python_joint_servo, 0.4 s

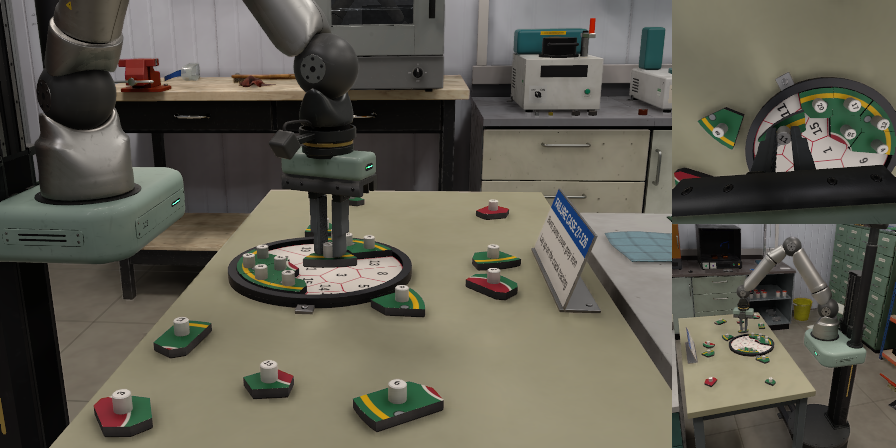R joints 37 31 14 112 -11 39 -85, 467 -207 71, 0 0 -100, -93 36 0, 16. Torso joints 513. Base. Camera 599 -1070 354, -14 95 -28, 99 14 -2
arm.servo_j([0.653, 0.534, 0.247, 1.953, -0.194, 0.678, -1.492])
arm.gripper.move(0.016)
torso.move(0.513)
base.move(0.000, 0.000, 0.000)

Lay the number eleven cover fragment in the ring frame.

arm.servo_j([0.671, 0.579, 0.252, 1.954, -0.234, 0.634, -1.569])
arm.gripper.move(0.000)
